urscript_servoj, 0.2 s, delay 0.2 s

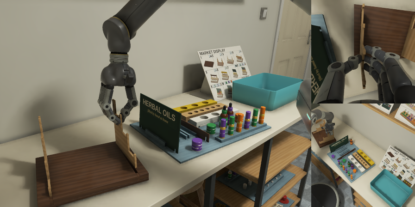R joints 21 48 17 86 -21 57 -66, 677 -62 148, 0 15 -99, 71 70 10, 0, tips 0 -13 175, 30 10 177, 0 10 177, -30 9 177. Torso joints 818. Base. Camera 297 629 475, 32 -89 -34, -94 -34 0
servoj([0.3701, 0.8437, 0.3014, 1.4939, -0.3696, 0.9984, -1.1483])
rq_move(255)
set_thumb([0.000, -0.013, 0.175])
set_index([0.030, 0.010, 0.177])
set_middle([0.000, 0.010, 0.177])
set_ring([-0.030, 0.009, 0.177])
set_torso([0.818])
set_base([0.000, 0.000, 0.0000])

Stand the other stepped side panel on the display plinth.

servoj([0.3687, 0.8267, 0.3038, 1.5116, -0.3666, 0.9958, -1.1424])
set_thumb([0.000, 0.011, 0.163])
set_index([0.030, -0.004, 0.170])
set_middle([0.000, -0.004, 0.171])
set_ring([-0.030, -0.005, 0.171])
set_base([0.000, 0.000, -0.0001])
